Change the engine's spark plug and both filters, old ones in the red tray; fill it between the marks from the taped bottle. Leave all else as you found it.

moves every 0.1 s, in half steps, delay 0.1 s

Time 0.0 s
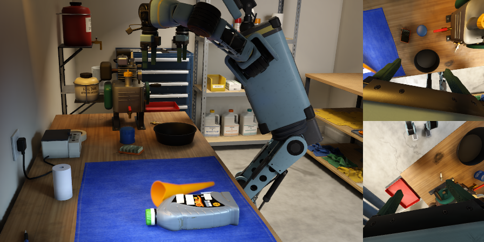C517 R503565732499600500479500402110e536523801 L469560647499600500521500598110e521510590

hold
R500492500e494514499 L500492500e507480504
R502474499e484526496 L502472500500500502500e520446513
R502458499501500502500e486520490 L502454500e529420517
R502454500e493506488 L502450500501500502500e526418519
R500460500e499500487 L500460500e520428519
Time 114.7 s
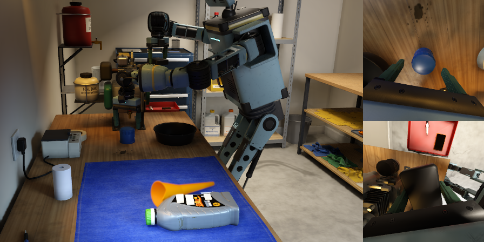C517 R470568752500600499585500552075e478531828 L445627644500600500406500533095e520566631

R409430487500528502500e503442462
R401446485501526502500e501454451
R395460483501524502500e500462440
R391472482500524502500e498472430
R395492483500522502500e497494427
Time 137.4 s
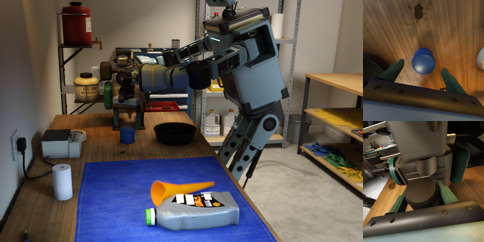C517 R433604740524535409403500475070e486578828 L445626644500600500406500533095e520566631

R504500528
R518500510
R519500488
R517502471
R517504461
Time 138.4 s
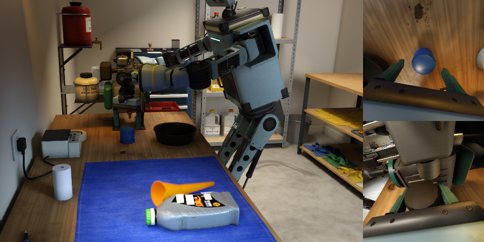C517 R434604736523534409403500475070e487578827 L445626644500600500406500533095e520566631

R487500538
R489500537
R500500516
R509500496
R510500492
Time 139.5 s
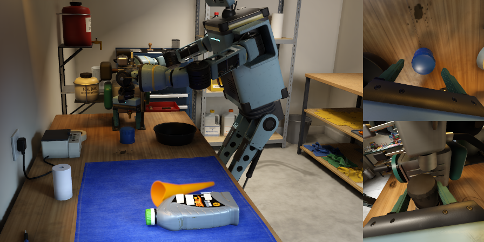C517 R433604742523534409403500475064e488578831 L445626644500600500406500533095e520566631

R502500500
R502496500
R502492500
hold
hold
hold
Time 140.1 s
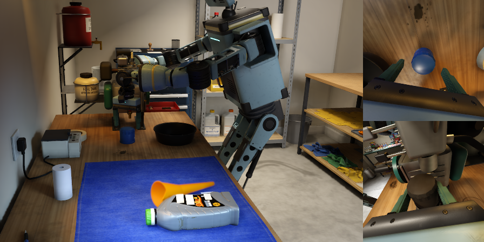C517 R434603742523535409403500475064e488578831 L445626644500600500406500533095e520566631

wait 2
R500498500 L500518498
L500536498
L500540498
L499532498
L499526498
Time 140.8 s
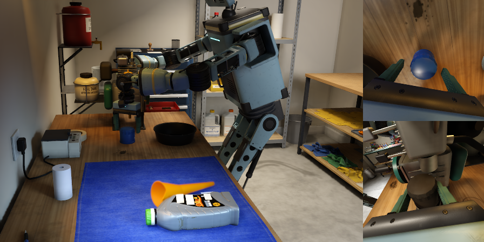C517 R434603742523535409403500475064e488578831 L445632644500600500406500533095e520568632

L502520500
L502512500
hold
hold
L500498500500502500460
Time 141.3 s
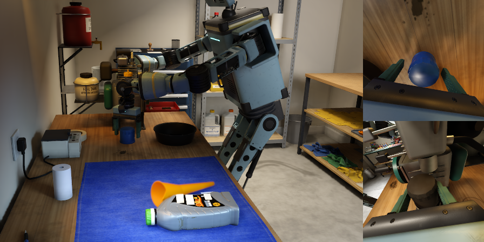C517 R434603742523535409403500475064e487578831 L445637643500600500406500533095e520570633

L500500500500502500460
L500500500500500500460
L500500500
L500500500500500500460
L500500500500500500460
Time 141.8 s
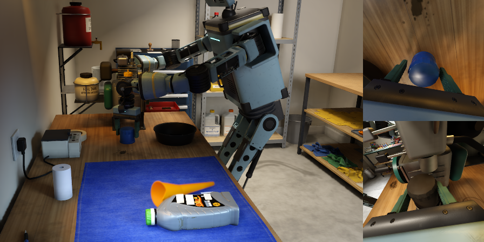C517 R434603742523535409403500475064e487578831 L445637643500600500406500534074e520570633

L500500500500500500490
L500500500500500500490
L500500500500500500490
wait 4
R500492502 L500486500
R496486509 L502468500
R492488533 L508448500
R491496555 L522438501
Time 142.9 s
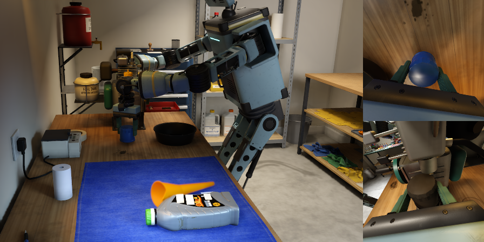C517 R433601743523535409403500475064e487577832 L444634643500600500406500534064e520569632

R488498567 L552438506e542478446
R490500569 L580442511e561480432
R506516569 L599446517e571486435
R529538569500502500500 L607448527e569486442
R550556567498504500500 L608452540e562486453
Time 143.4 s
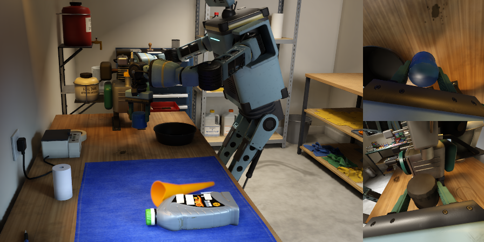C517 R431603760523535409403500475064e490576839 L461618646499600499406500534064e533564618

R565570565498506500500 L607458550e553488465
R570574562500506500500 L600464563e538492478
R568574559 L591474575e519498488
R558566551500502498500 L581490591e495510505
R543546537500504500500 L566500604e472522522
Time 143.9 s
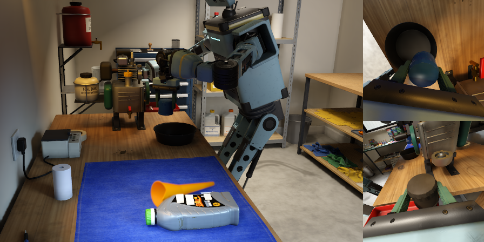C517 R448621778519534408402500480064e507582857 L488607660499600499406499534064e545561609

R524524520500502500500 L546514611e450532539
L530526616
L517536617
L503540616
L494546614
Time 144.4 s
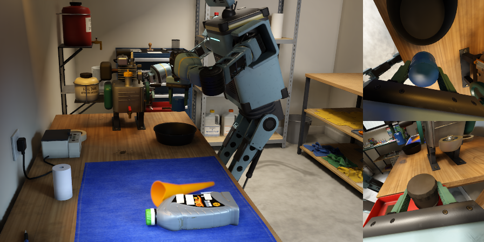C517 R454628783518534408402500481064e512583861 L500612690500600499406500533064e532571622

L484550609e447540592
L479556596e460532583
L480558577e474530568
L487558546e492528541
L494554515e507522514
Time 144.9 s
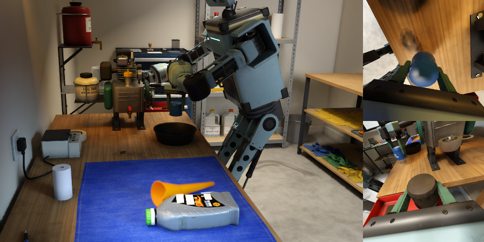C517 R454628783518534408402500481064e512583860 L496627718500600499406500533064e519582645

L498542500
L500528498
L500512500
hold
hold
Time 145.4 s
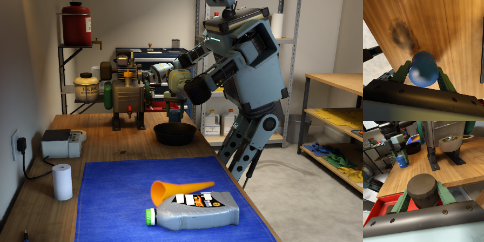C517 R454628783518534408402500481064e512583861 L495637720500600500406500533064e520586647

hold
L500500498
L500504500
L500506500
L500498500
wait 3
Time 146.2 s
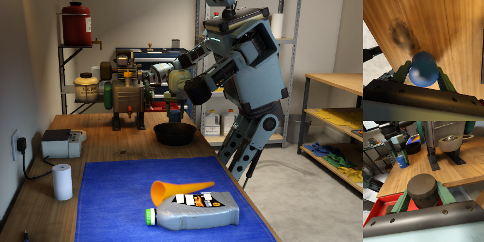C517 R454628783518534408402500481064e512583860 L495637720500600500406500533064e520586647

hold
hold
R502520500
R504540501
R506550499 L500500500
R504544499
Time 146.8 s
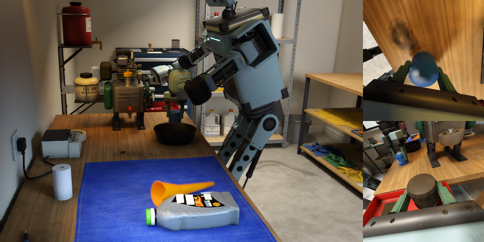C517 R454633783518534408402500481064e512585859 L495637720500600500406500533064e520586647

R504534499
R502522500502500500500
R500510500
hold
hold
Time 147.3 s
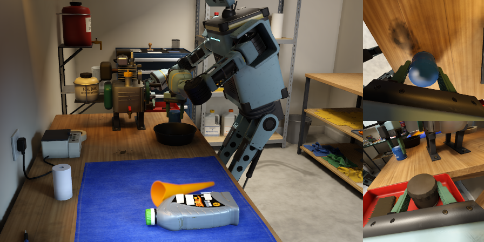C517 R455640783518535408402500481064e512588856 L495637720500600500406500533064e521586647

R500500500
hold
R500502500
R500506500
R500508500
R500508500
R500500500
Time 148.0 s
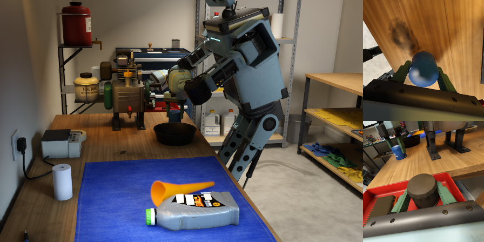C517 R455641783518535408402500481064e511589855 L495637720500600500406500533064e521586647

hold
hold
hold
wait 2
R500500500500500502516 L500500500500500500528
hold
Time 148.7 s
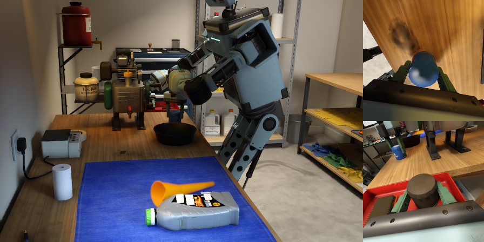C517 R455641783518535408402501481064e511589855 L495637720500600500406500533064e521586647

hold
hold
hold
R500490500 L500490500
R500478500 L500476500
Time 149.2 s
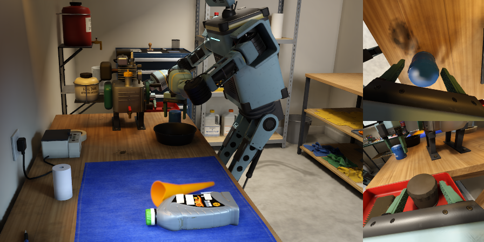C517 R455641783517535408402500481080e512589855 L495637720500600500406500533092e521586647

R500462500 L500460500
R500448500 L500444500
R500436500 L502436490502498500500
R500432498 L508434475502496500500
R514440475498496500500 L514434450506492501500e512468447
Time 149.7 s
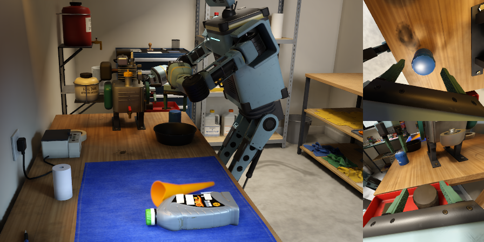C517 R455630783517535408402500481080e513584860 L495625719500600501406499533092e518582646

R538456443498490500510 L517432428510488502460
R554472420500488500500 L514434413512484503460
R560482411500488500500 L508434407512482503460
R563496408500486500500 L496438404514480501460
R563506408500486500500 L485440406516478502460
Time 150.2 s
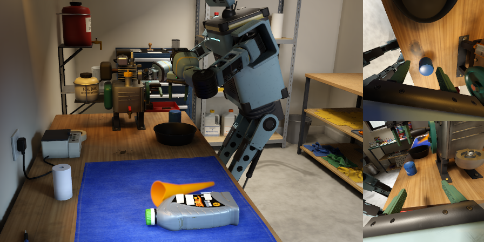C517 R465619767525535410404500474090e513582861 L499606699496600509402494521059e529573626

R560516409498488500500e484524463 L471446407518476502460
R560524411498488500500 L456454409518476502460
R559534415500488500500 L436468415520474501465
R556540419500488500500 L419482425521474499500
R547540431500490500500 L404494438521476499500
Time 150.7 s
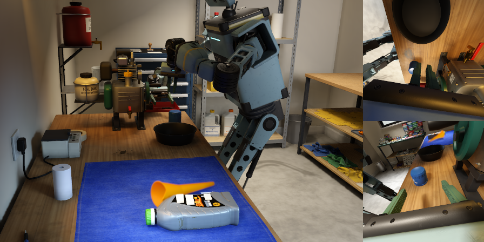C517 R482624743536534413408499462090e509590851 L489593675491596525400491497006e546564610

R535534449500492500500 L394506452518476500500e474504512
R519522474 L390518468516478500500e457508525
R506508491 L388526478517480498500
R500500500 L388532486515482497500
L390540495513484499500
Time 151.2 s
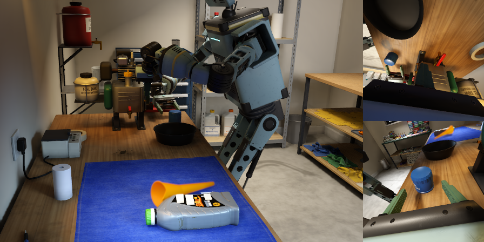C517 R490631731540534415410499457090e508596842 L461595662486590540403496475000e539565614

L405536502510488500500
L429530506506492499500
L458518504502496500500
L485508505500498500500
hold
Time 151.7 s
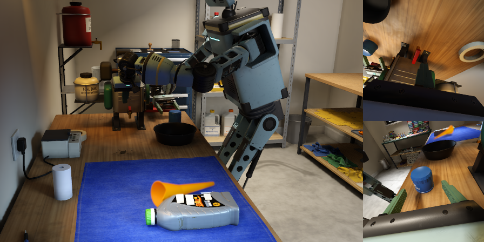C517 R490631731540534415410499457090e508596842 L439603661483587547406500465000e524567627

hold
hold
R508504483 L500500500
R518508467
R522510460
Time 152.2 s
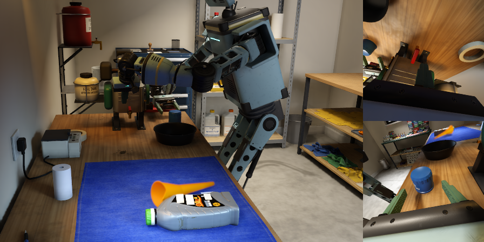C517 R490632730540534415410499457090e508597841 L439603662483587547406500465000e524567627

R519508461
R517508465
R516508469
R512506476
R508504481
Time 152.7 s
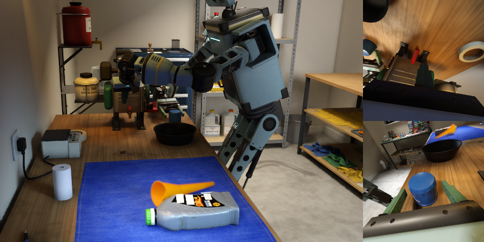C517 R496634719540534415410499457090e507600834 L439603661483587547406500465000e524567627

R504502491
hold
hold
R500500500500500500460
R500500500500500500460
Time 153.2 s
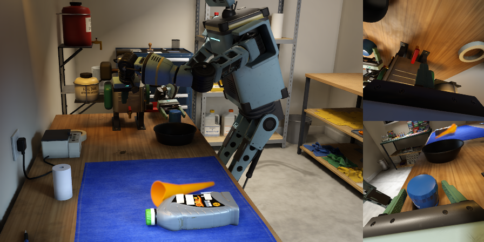C517 R497635717540534415410499457089e507601832 L439603661483587547406500465000e524567627

R500500500500500500460
R500500500500500500460
R500500500500500500490
R500500500500500500490
R500500500500500500490
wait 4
R500486500
R500470500
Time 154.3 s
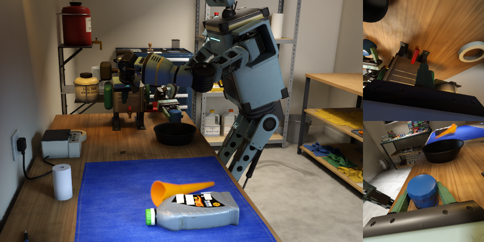C517 R497635717540534415410500457063e507601832 L439603661483587547406500465000e524567627

R494452507
R485442519
R462442547500502500500
R444450573500504498500e495460556
R432454587499504498500e499458557
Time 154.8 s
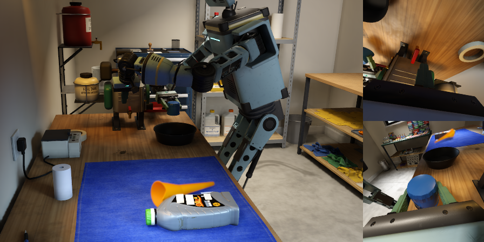C517 R493622722540535415409499458063e504595839 L439603661483587547406500465000e524567627

R425456589498504500500
R422458586500506500500
R421460584500506500500
R417462581500506500500
R412464578500508500500
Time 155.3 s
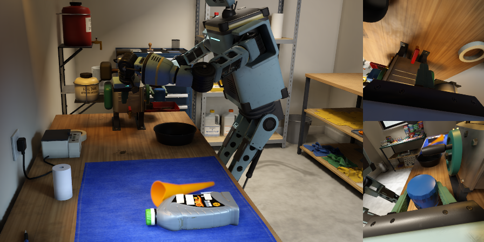C517 R473611746536534413407500462063e504584852 L439603661483587547406500465000e524567627

R407466572500508500500
R402470567500508500500
R396476558500508500500
R391482544500510500500
R397490517500510500500
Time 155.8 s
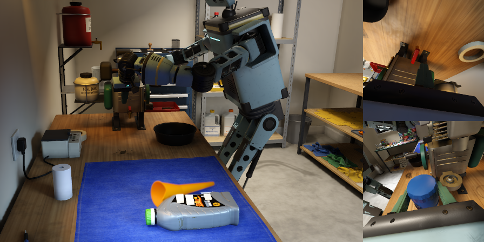C517 R447602766529534411405500469063e499578851 L439603661483587547406500465000e524567627

R414500488500508500500
R457504455502506500500
R495502433
R511502437
R509500455e496502489
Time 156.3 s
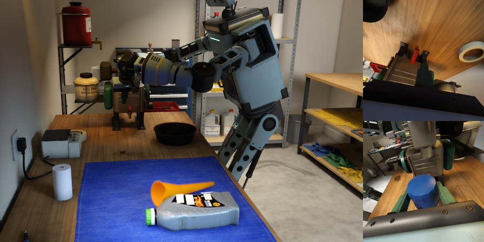C517 R430601760524534409403500475063e489576837 L439603661483587547406500465000e524567627

R506500477e497498495
R502500492e498498500
hold
hold
R504498484
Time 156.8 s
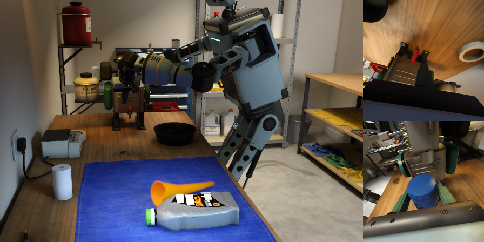C517 R431601754524534409403500475063e489576836 L439603662483587547406500465000e524567627

R506498466
R507500461
R507498463
R508500465
R505500470
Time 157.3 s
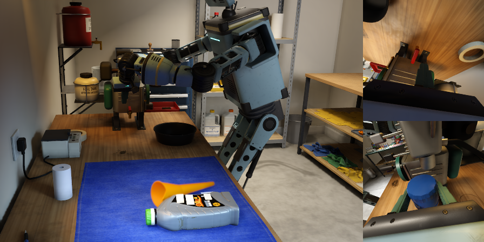C517 R433601747524534409403500475063e488577833 L439603661483587547406500465000e524567627

R505500481
hold
hold
R500498502
hold
hold
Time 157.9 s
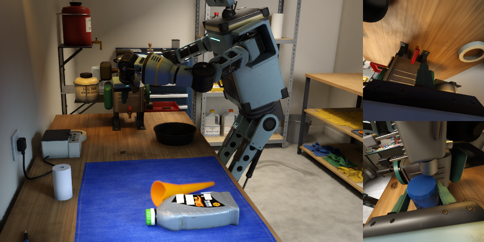C517 R433601742524534409403500475063e487577831 L439603661483587547406500465000e524567627

R498500500
R498504500
R500506500
R500506500
R500506500
R500508500
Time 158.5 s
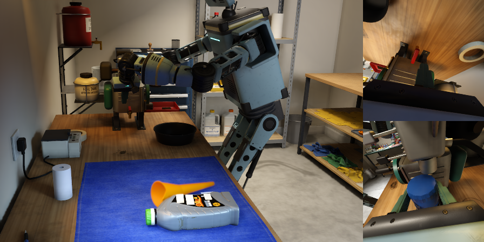C517 R433602742524534409403500475063e487578830 L439603661483587547406500465000e524567627

R500508500
R500500500
hold
hold
hold
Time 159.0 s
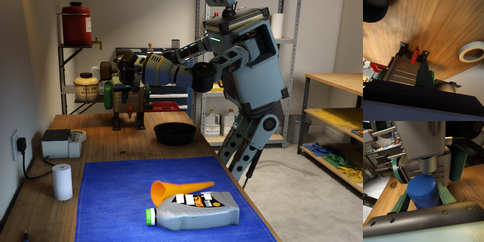C517 R433602742524534409403500475063e487578830 L439603661483587547406500465000e524567627

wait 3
R500502500
R500504500
R500506500
R500506500500500500500
hold
hold
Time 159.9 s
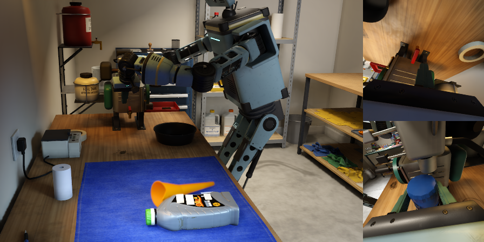C517 R433602742524533409403500475063e487578830 L439603661483587547406500465000e524567627

R500508498
hold
R498506500
hold
R500508500
R502506500
hold
R502506499
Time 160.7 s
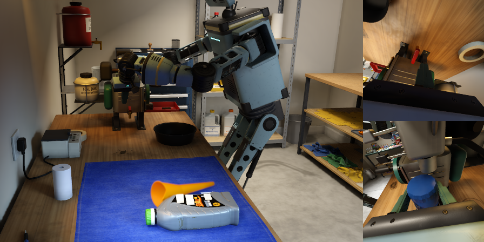C517 R433602742524533409403500475063e487578830 L439603661483587547406500465000e524567627

hold
R505508497
R503508497
R501506496
R499506494
R499506496
R497504497
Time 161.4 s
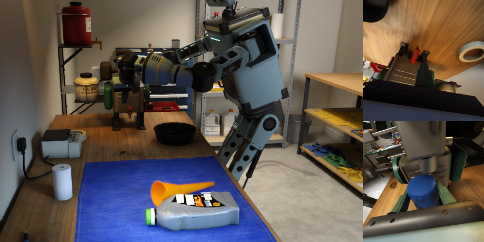C517 R433603742524534409403500475063e487578830 L439603662483587547406500465000e524567627

R498498500
R498500500
R498502500500500502500
R500506500
R500508500
hold
R500510500502500500500
R500510500502500499500
R500508500503500497500
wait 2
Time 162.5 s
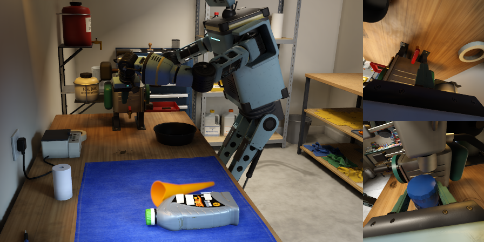C517 R433604742524534409403500475063e487578829 L439603662483587547406500465000e524567627

R502508500
R500506500
hold
R498508501
R500508502
R501508502
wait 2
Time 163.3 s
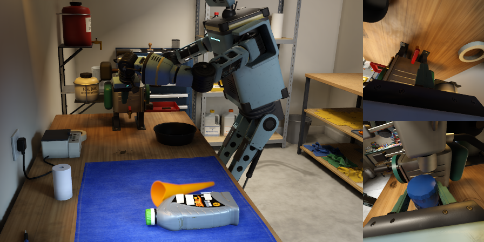C517 R433604742524534409403500474063e487578829 L439603661483587547406500465000e524567627

R504506501
R504508501
R504508499
R502508499
R503508497
hold
R501508496
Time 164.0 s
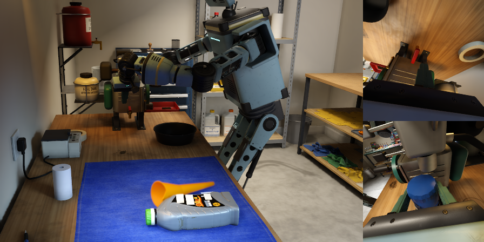C517 R433604742524534409403500475063e487578829 L439603662483587547406500465000e524567627

R499508498
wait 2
R497506497
R496508501
hold
R496506501
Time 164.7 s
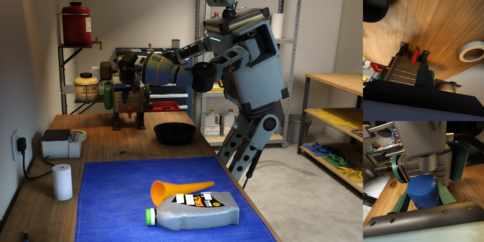C517 R433604742524534409403500474063e487578829 L439603661483587547406500465000e524567627

R497506503
R497508505
R499508506
R501508506
hold
R503508507
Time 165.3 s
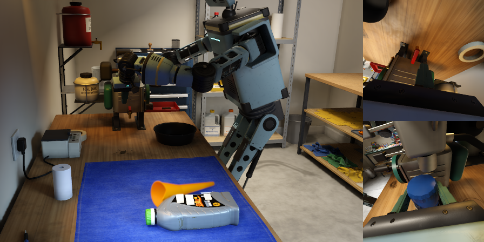C517 R433604742524534409403500474063e487578829 L439603661483587547406500465000e524567627

R504508507
R507508506
hold
R509508504
R510508502
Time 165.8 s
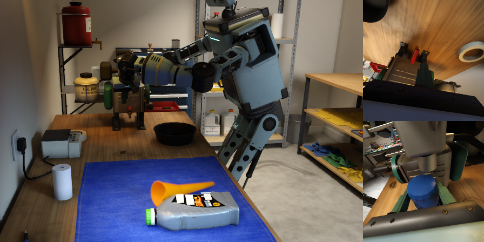C517 R433604742523534409403500475063e488579830 L439603661483587547406500465000e524567627

R502498500500500500500
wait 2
R501498502
hold
R501500502500498500510
R502500500500498500507
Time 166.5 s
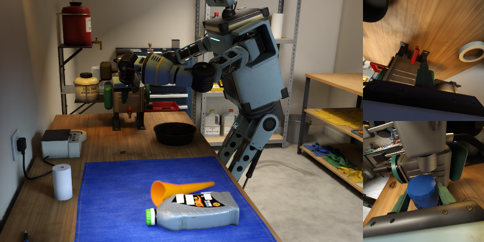C517 R433604742523534409403500475063e488579830 L439603661483587547406500465000e524567627

R502500500500500500500
R500500500
hold
R500502500
R500504502500498500500
R492502506
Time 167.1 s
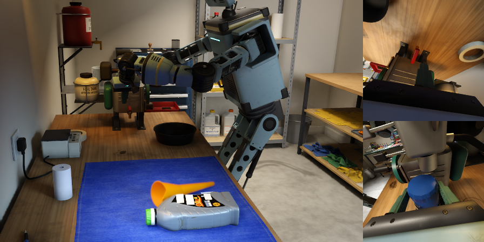C517 R433604742523534409403500475070e488579830 L439603661483587547406500465000e524567627

R486500505
R495500488
R503502470
R506500458
R509500463
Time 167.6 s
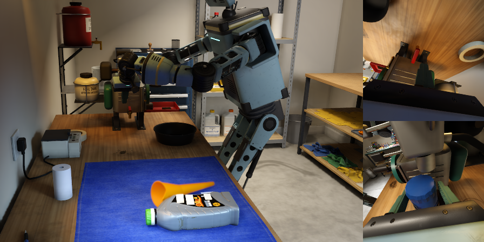C517 R433604740525534409404500474071e487578827 L439603662483587547406500465000e524567627

R515500481
R518502502
R509502523
R500500535
R497500540
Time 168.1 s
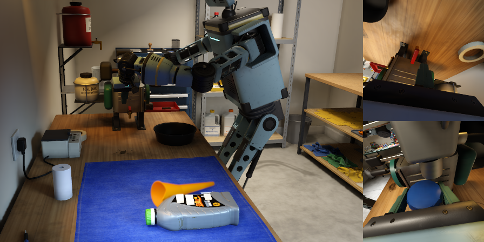C517 R435604737524534409403500474071e488580829 L439603661483587547406500465000e524567627

R496500536
R487500520
R484500500
R492498480
R504500464
